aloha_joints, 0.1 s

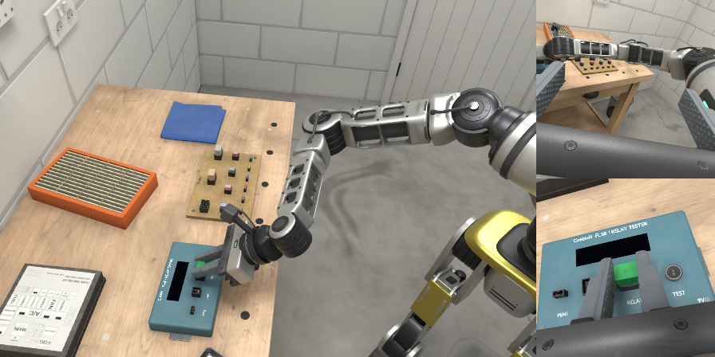R joints 51 53 -60 97 -165 84 86, 561 -403 949, 57 -56 -60, -71 -70 -1, 21. L joints 31 33 7 141 -66 72 -3, 268 87 1237, 4 -100 -7, -99 -4 12, 110. Torso joints 436. Camera 802 54 1714, -46 -53 -71, -78 63 4
[0.539, 0.579, 0.122, 2.458, -1.150, 1.264, -0.053, 1.00, 0.894, 0.924, -1.043, 1.687, -2.879, 1.466, 1.500, 0.19, 0.436]

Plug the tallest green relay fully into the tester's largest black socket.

[0.558, 0.579, 0.102, 2.446, -1.160, 1.261, -0.047, 1.00, 0.880, 0.917, -1.050, 1.657, -2.847, 1.434, 1.494, 0.00, 0.434]
